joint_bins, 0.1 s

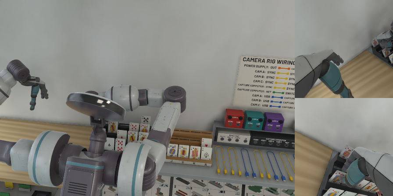R joints 142 13 -93 115 -107 99 -72, 611 142 116, -5 -7 -100, 99 -16 -4, 3, tips 22 41 153, 24 75 155, 9 54 93. L joints 123 96 -44 128 96 -92 34, 490 450 305, 0 0 -100, -100 0 0, 119, tips 21 14 152, 30 -130 154, 6 -130 154. Torso joints 280. Camera -953 -417 1117, 88 16 -44, 20 -98 4

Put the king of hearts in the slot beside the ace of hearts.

128 128 128 128 128 128 128 7 128 128 128 128 128 128 128 128 128 128 128 128 128 128 128 128 255 128 128 128 128 128 128 128 128 128 128
